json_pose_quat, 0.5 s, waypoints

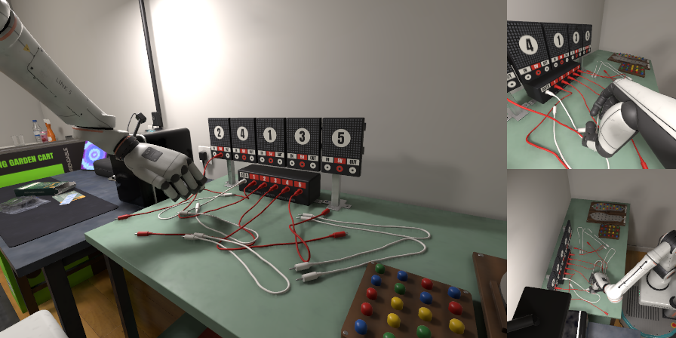R 547 162 847, 50 5 -87, 17 -98 4, 4, tips 24 48 155, 25 85 157, 9 62 105, -14 57 93, -31 55 85. Base. Camera 125 -385 1097, 77 58 -28, 59 -81 -6
{"arm": {"position": [0.547, 0.162, 0.847], "rotation": [0.003, -0.962, -0.090, -0.258], "gripper": 0.004, "thumb": [0.024, 0.048, 0.155], "index": [0.025, 0.085, 0.157], "middle": [0.009, 0.062, 0.105], "ring": [-0.014, 0.057, 0.093], "little": [-0.031, 0.055, 0.085]}, "base": [0.000, 0.000, 0.000]}

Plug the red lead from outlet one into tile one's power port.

{"arm": {"position": [0.495, 0.225, 0.827], "rotation": [0.027, -0.960, -0.099, -0.259], "thumb": [0.025, 0.048, 0.154], "middle": [0.009, 0.062, 0.106], "ring": [-0.014, 0.058, 0.093], "little": [-0.030, 0.055, 0.084]}}
